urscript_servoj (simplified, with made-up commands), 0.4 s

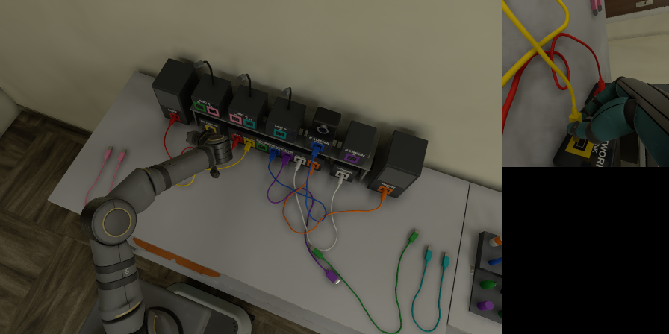R joints -39 53 -56 87 99 68 -152, 612 115 38, 56 1 -83, -2 100 0, 2, tips 16 28 105, 13 49 106, 6 38 52. Torso joints 494. Base. Camera 164 -233 1000, 39 17 -91, 37 -93 -1
servoj([-0.6807, 0.9206, -0.9774, 1.5220, 1.7352, 1.1791, -2.6466])
rq_move(247)
set_thumb([0.016, 0.028, 0.105])
set_index([0.013, 0.049, 0.106])
set_middle([0.006, 0.038, 0.052])
set_torso([0.494])
set_base([0.000, 0.000, 0.0000])

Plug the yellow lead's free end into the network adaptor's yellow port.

servoj([-0.6422, 0.9674, -0.9924, 1.4411, 1.7114, 1.2723, -2.7024])
rq_move(254)
set_thumb([0.015, 0.045, 0.099])
set_index([0.016, 0.031, 0.099])
